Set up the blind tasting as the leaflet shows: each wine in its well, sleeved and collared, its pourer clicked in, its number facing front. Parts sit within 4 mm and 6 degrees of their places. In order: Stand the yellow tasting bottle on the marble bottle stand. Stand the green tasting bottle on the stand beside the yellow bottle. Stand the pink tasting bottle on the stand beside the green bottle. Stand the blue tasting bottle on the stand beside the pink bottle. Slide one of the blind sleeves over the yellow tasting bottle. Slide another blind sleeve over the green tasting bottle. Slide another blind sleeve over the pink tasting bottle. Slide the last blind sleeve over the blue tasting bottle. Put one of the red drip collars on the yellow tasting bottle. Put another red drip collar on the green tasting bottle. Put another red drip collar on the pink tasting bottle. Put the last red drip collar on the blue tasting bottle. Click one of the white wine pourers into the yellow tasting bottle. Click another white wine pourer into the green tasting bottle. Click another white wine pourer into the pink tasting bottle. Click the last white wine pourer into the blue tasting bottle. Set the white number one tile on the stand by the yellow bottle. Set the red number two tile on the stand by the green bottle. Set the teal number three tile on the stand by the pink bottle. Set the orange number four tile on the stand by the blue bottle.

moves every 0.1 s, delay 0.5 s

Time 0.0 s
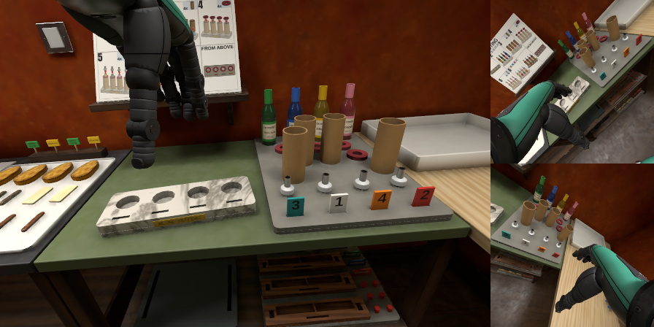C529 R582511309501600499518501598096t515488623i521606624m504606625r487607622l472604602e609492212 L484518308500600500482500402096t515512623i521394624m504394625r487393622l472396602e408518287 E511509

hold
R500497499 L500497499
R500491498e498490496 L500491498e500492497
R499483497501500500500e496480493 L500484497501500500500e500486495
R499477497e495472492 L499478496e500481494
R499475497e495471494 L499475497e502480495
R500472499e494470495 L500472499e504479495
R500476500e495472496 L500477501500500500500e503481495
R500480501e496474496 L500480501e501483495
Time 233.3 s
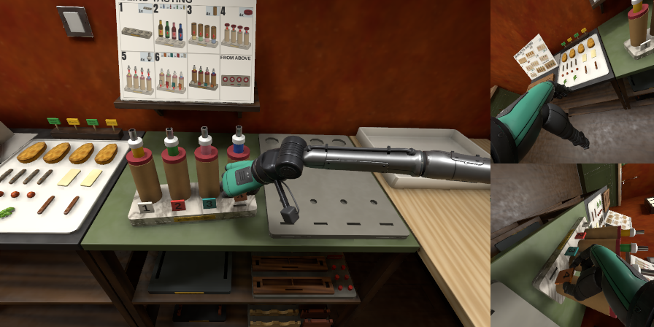C539 R501613362504583556402514487017t515525624i516569625m507545563r490543556l478542551e597547307 L380575288500600500536500407096t515512623i521394624m504394625r487393622l472396602e383533179 E478533

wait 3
R500501499
R499503497500501500500
R499504496
R499504496
R499504496t503519495
R499503496
R499502497
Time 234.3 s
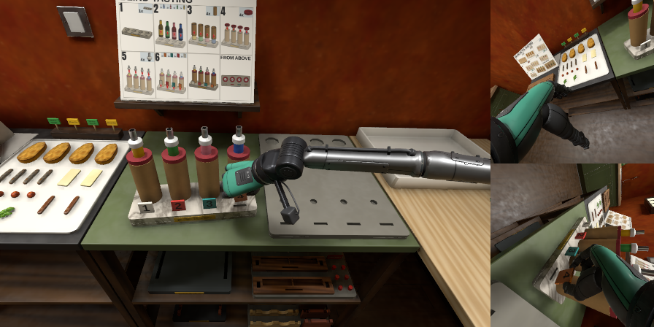C539 R501613362504583556402514487017t515525624i516569625m507545563r490543556l478542551e597547307 L380575288500600500536500407096t515512623i521394624m504394625r487393622l472396602e383533179 E478533

R499502498
R498502500
R498502504
R499503508499500503500
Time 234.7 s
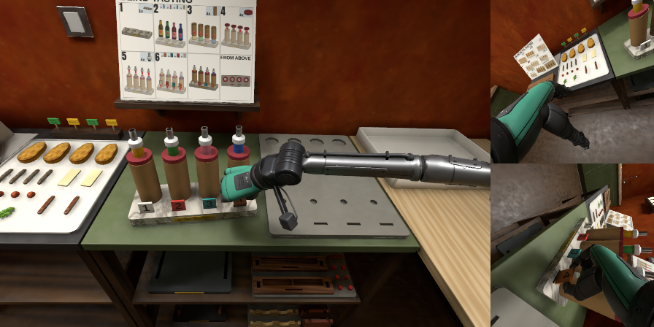C539 R500615360505583556402514488017t515525624i516569625m507545563r490543556l478542551e597548307 L380575288500600500536500407096t515512623i521394624m504394625r487393622l472396602e383533179 E478533

R501504510499500505500
R502504507499500504500
R501503503500500502500
hold
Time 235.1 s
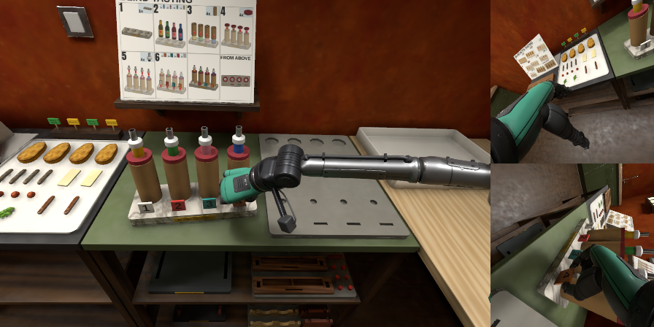C539 R500616360505583556402514488017t516524624i516569625m507545563r490543556l478542551e596548307 L380575288500600500536500407096t515512623i521394624m504394625r487393622l472396602e383533179 E478533

hold
R502503503499500504500
R504506505499500508500
R505508505499500507500
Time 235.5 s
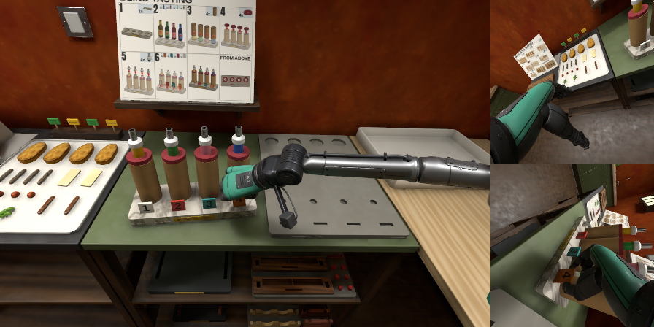C539 R500617363501583555401509488017t515524624i516568625m507545563r490543556l478542551e596549307 L380575288500600500536500407096t515512623i521394624m504394625r487393622l472396602e383533179 E478533

R503507503500500504500
R501504501
R500501501
hold
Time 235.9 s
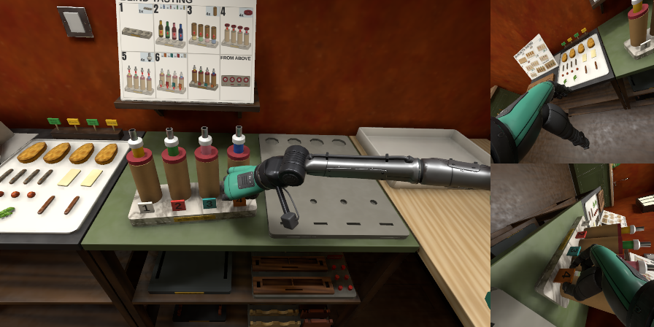C539 R500618363497584555401505488017t516524624i516568625m507545563r490543556l478542551e597549307 L380575288500600500536500407096t515512623i521394624m504394625r487393622l472396602e383533179 E478533

hold
Rt501515496i501486496
R500500500t500505499i500495499
R500499500t500499500i500501500
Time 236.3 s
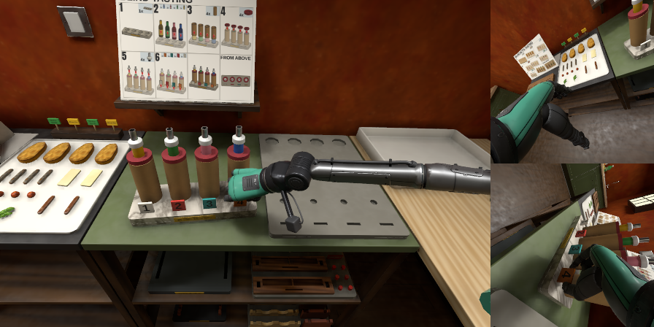C539 R501620364493584554401499488017t516524624i516568625m507545563r490543556l478542551e598550305 L380575288500600500536500407096t515512623i521394624m504394625r487393622l472396602e383533179 E478533

R500497501i501501500
R501487500t501498500i501502500
R503475499t500498500i500502500
R513470495t500494500i500505500m500499502r500499501l500499501
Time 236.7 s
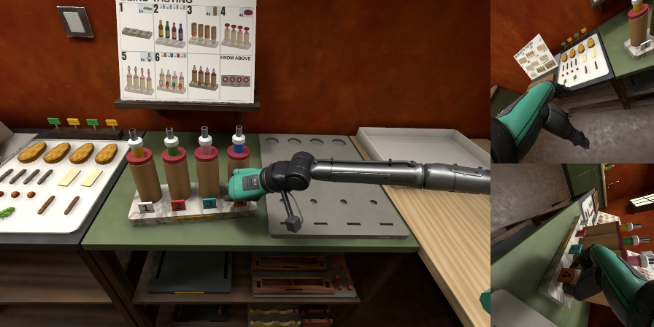C539 R501620364493584554401499488018t516524624i515569625m507545563r490543556l478542551e598550305 L380575288500600500536500407096t515512623i521394624m504394625r487393622l472396602e383533179 E478533

R526471490t499493500i499507500m500499505l500500503
R539476485m500498507r500498506l501498505
R548481482i500504500m500499507r500499504l501499503
R552483482i500502500m500500506r500499507l501498504
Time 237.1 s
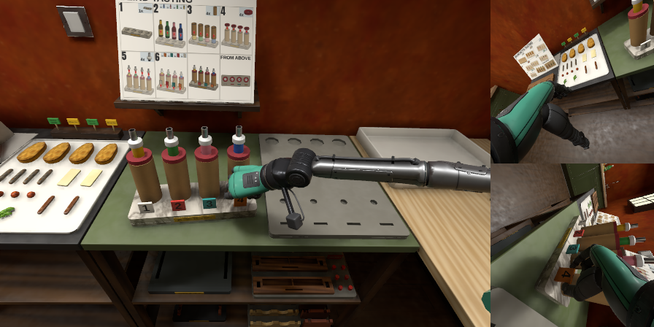C540 R502617364493584554401499488021t516522624i516571625m507545563r490543556l478542551e599549305 L380575288500600500536500407096t515512623i521394624m504394625r487393622l472396602e383533179 E478533

R553483481r500499505
R552484481l501499503
R550484482r500500502e520491451
R541487485m500500501
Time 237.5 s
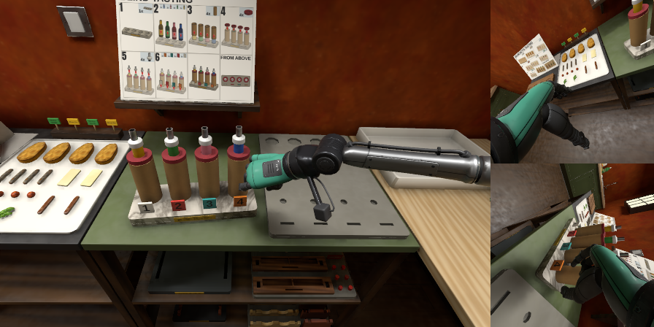C539 R514605359493584554401499488030t515515624i515578625m507543569r490541559l478540555e608544297 L380575288500600500536500407096t515512623i521394624m504394625r487393622l472396602e383533179 E478533

R530491489
R516496494l500500501
hold
R500500501
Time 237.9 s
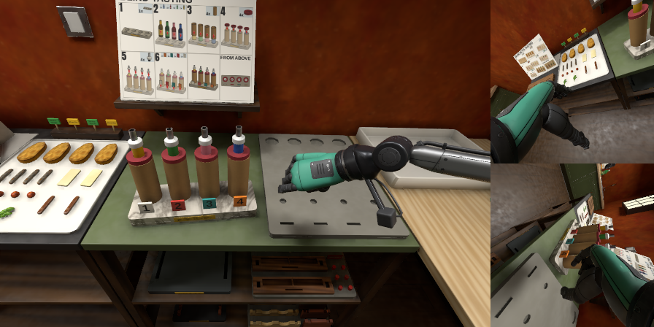C539 R536598352493584554401499488032t515514624i515579625m507544573r490540565l479539559e621537276 L380575288500600500536500407096t515512623i521394624m504394625r487393622l472396602e383533179 E478533

hold
R501500500
hold
hold
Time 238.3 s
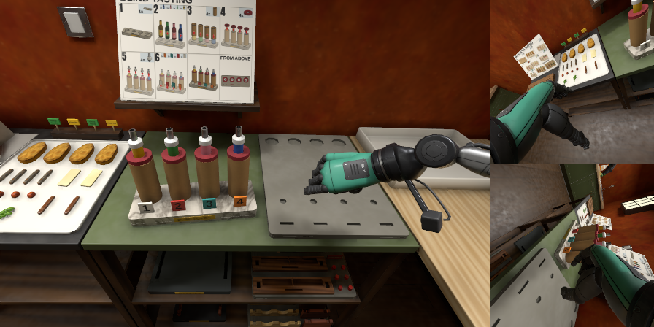C539 R547595348492584554401499487032t515514624i515579625m507544574r490540566l479539559e625536263 L380575288500600500536500407096t515512623i521394624m504394625r487393622l472396602e382533179 E478533

hold
hold
hold
hold
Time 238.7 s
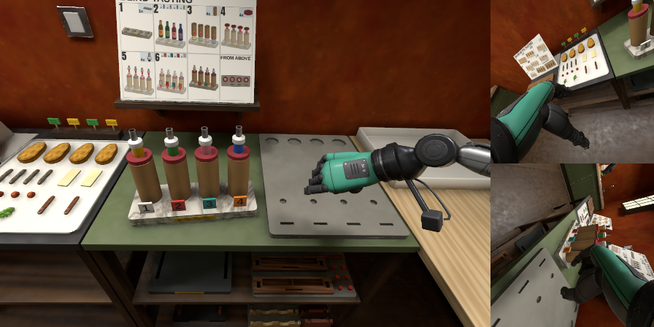C539 R547595348492584554401499487032t515514624i515579625m507544574r490541566l479539560e625536263 L380575288500600500536500407096t515512623i521394624m504394625r487393622l472396602e383533179 E478533

hold
hold
hold
hold
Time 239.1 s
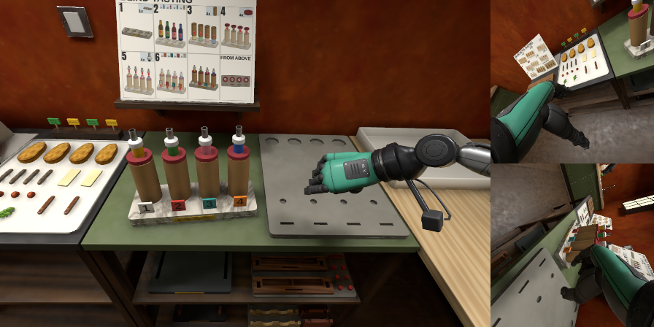C539 R547595348492584554401499487032t515514624i515579625m507544574r490541566l479539560e625536263 L380575288500600500536500407096t515512623i521394624m504394625r487393622l472396602e383533179 E478533

hold
hold
hold
hold
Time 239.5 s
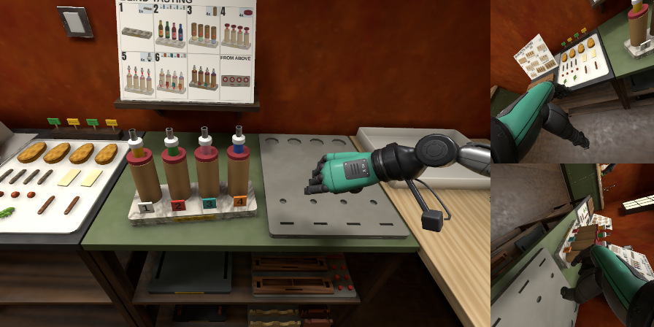C539 R547595348492584554401499487032t515514624i515579625m507544574r490541566l479539560e625536263 L380575288500600500536500407096t515512623i521394624m504394625r487393622l472396602e383533179 E478533

done
